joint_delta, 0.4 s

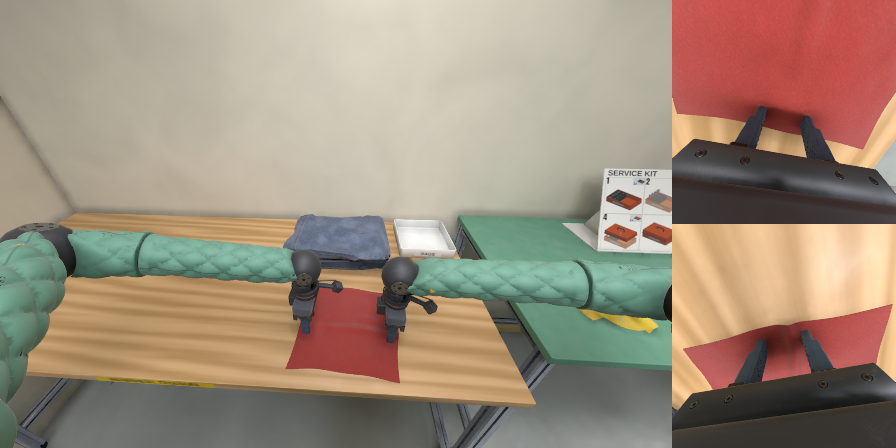R joints 75 45 -97 123 -109 81 -6, 594 -124 814, 0 0 -100, -100 8 0, 48. L joints 80 42 -102 120 73 -77 -14, 610 108 813, 0 0 -100, -100 8 0, 49. Torso joints 675. Base. Head 3 33. Camera 151 4 1454, 83 4 -55, 5 -100 0

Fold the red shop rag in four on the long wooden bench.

R499500499499499499499496 L498499499498499501500493 B500500500
